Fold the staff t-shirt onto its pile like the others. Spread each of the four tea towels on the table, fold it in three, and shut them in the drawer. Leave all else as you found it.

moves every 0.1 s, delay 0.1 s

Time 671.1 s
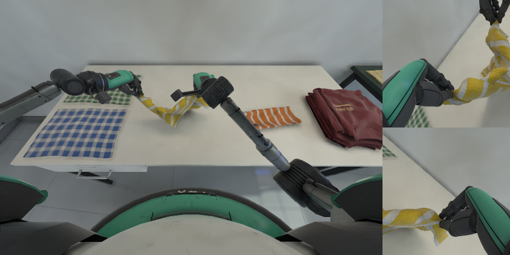C557 R506587352494593536486463592000t513537625i521550625m503552626r487547622l472549609e573590266 L446586352519593531447536423000t515459625i522449626m505449625r487453621l473451610e375549249 E500554

R520462506506500501500 L518462507506489496500
R520462506506500501500t508537481i497479490 L519461507506489496500
R520461506507500501500m502489494e513490509 L519461506506490496500
R519461505507500501500 L518461505506491497500
R519462504506500501500t508537481 L517461504506492497500
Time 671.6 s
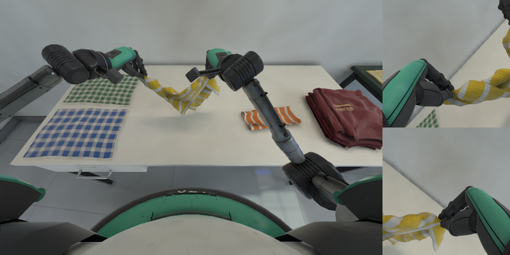C557 R517567355493588547487453587000t511539624i522548625m504552626r487547622l472549609e579586270 L455566355519588543464547420000t515459625i522449626m505449625r487453621l473451610e379554255 E500554

R519462504506500501500 L518462504505494498500
R518461503506500501500m500488494 L518462503505495498500
R518462503505500501500 L517462503505496498500
R516465503504500500500 L516465503505496498500
R514470502504500500500 L514470502504497499500
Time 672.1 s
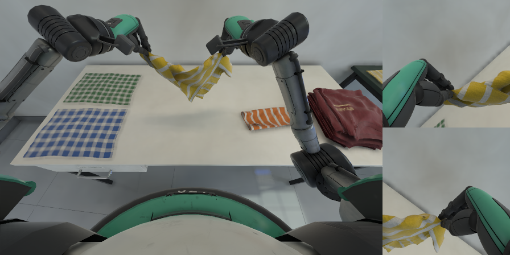C557 R526548357491583555487445582000t511540624i522548625m502552626r487547622l472549609e582580275 L463546357518583553473556421000t515459625i522449626m505449625r487453621l473451610e386558267 E500554

R510478501503500500500 L510478501503497499500
R506486500502500501500 L506486500
R503493500
R501497500501500500500 L501498500
R500500500
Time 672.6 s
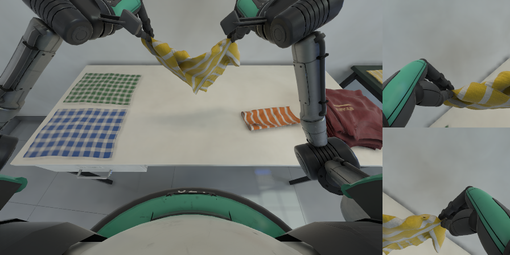C557 R529541358491581557488442580000t511540624i522548625m502552626r487547622l472549609e583578277 L466540358517582555476558422000t515459625i522449626m505449625r487453621l473451610e390558272 E500554

hold
E500498
E500485
E500465
E500451
